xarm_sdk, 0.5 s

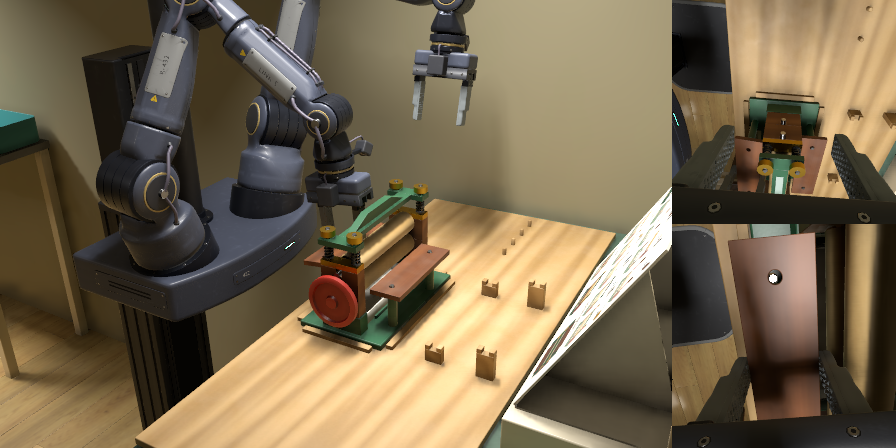R 360 -8 124, 12 -1 -99, 99 -1 12, 55. L 423 242 289, 0 -24 -97, 100 -1 0, 80. Base. Camera 995 -989 691, -50 76 -42, 84 54 -5
right.set_servo_cartesian([360.3, -8.3, 123.8, 173.2, 0.4, 89.6])
right.set_gripper_position(425)
left.set_servo_cartesian([422.6, 241.9, 289.2, -179.9, 14.1, 89.7])
left.set_gripper_position(621)
base.move(0.0, 0.0, 0.0)

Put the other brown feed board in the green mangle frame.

right.set_servo_cartesian([359.8, -10.6, 119.5, 172.9, -0.1, 89.9])
right.set_gripper_position(324)
left.set_servo_cartesian([422.9, 242.1, 289.1, -179.9, 14.1, 89.7])
base.move(0.1, 0.0, 0.0)
